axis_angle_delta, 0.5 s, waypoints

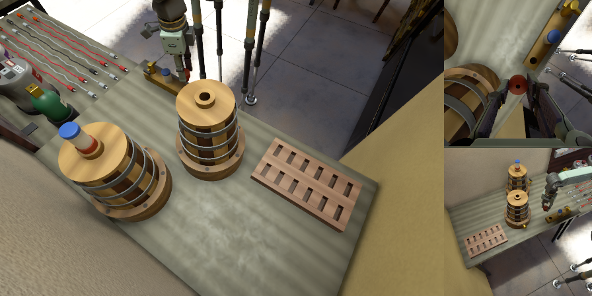R 601 90 178, -1 0 -100, -94 -34 1, 33. Base. Camera 1010 405 652, -41 -19 -89, -41 91 -1

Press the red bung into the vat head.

position: 9.0 9.8 14.0; rotation: 0.17 -0.98 -0.13 0.1; gripper: 0.0
